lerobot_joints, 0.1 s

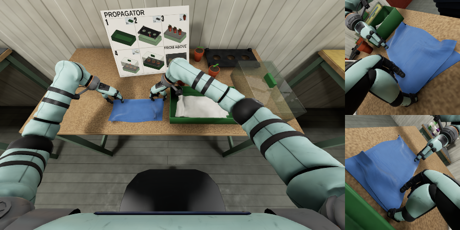R joints 70 18 -49 71 101 -81 -16, 525 72 16, 0 0 -100, -3 100 0, 26, tips 12 13 104, 13 66 105, 5 36 62. L joints 40 47 -10 84 122 -113 -30, 512 285 16, -1 0 -100, -4 100 0, 26, tips 13 -12 105, 13 -66 105, 6 -36 62. Torso joints 193. Base. Head 0 50. Camera 166 1 494, 49 0 -87, 0 -100 0
{"right_j1.pos": 69.9, "right_j2.pos": 18.2, "right_j3.pos": -48.7, "right_j4.pos": 71.2, "right_j5.pos": 100.6, "right_j6.pos": -80.8, "right_j7.pos": -16.5, "right_grip.pos": 32, "right_thumb_x.pos": 12.3, "right_thumb_y.pos": 12.6, "right_thumb_z.pos": 104.4, "right_index_x.pos": 12.7, "right_index_y.pos": 66.2, "right_index_z.pos": 105.5, "right_middle_x.pos": 5.5, "right_middle_y.pos": 36.5, "right_middle_z.pos": 62.1, "left_j1.pos": 39.6, "left_j2.pos": 46.6, "left_j3.pos": -10.1, "left_j4.pos": 84.3, "left_j5.pos": 122.4, "left_j6.pos": -113.5, "left_j7.pos": -30.0, "left_grip.pos": 33, "left_thumb_x.pos": 12.7, "left_thumb_y.pos": -12.3, "left_thumb_z.pos": 104.5, "left_index_x.pos": 13.0, "left_index_y.pos": -66.1, "left_index_z.pos": 105.5, "left_middle_x.pos": 5.5, "left_middle_y.pos": -36.5, "left_middle_z.pos": 62.4, "t1.pos": 193.0, "forward.pos": 0.0, "left.pos": 0.0, "turn_left.pos": 0.0, "pan.pos": 0.0, "tilt.pos": 49.7}

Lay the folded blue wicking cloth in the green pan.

{"right_j1.pos": 69.5, "right_j2.pos": 18.0, "right_j3.pos": -48.8, "right_j4.pos": 70.9, "right_j5.pos": 100.2, "right_j6.pos": -80.4, "right_j7.pos": -17.1, "right_grip.pos": 33, "right_thumb_x.pos": 12.5, "right_thumb_y.pos": 12.2, "right_thumb_z.pos": 104.4, "right_index_x.pos": 12.7, "right_index_y.pos": 66.4, "right_index_z.pos": 105.5, "right_middle_x.pos": 5.5, "right_middle_y.pos": 37.2, "right_middle_z.pos": 62.4, "left_j1.pos": 39.4, "left_j2.pos": 46.2, "left_j3.pos": -10.2, "left_j4.pos": 83.8, "left_j5.pos": 121.7, "left_j6.pos": -113.2, "left_j7.pos": -30.6, "left_grip.pos": 33, "left_thumb_x.pos": 12.8, "left_thumb_y.pos": -12.4, "left_thumb_z.pos": 104.5, "left_index_x.pos": 13.0, "left_index_y.pos": -66.3, "left_index_z.pos": 105.5, "left_middle_x.pos": 5.5, "left_middle_y.pos": -36.5, "left_middle_z.pos": 62.6, "t1.pos": 193.0, "forward.pos": 0.0, "left.pos": -0.2, "turn_left.pos": 0.0, "pan.pos": 0.0, "tilt.pos": 49.8}
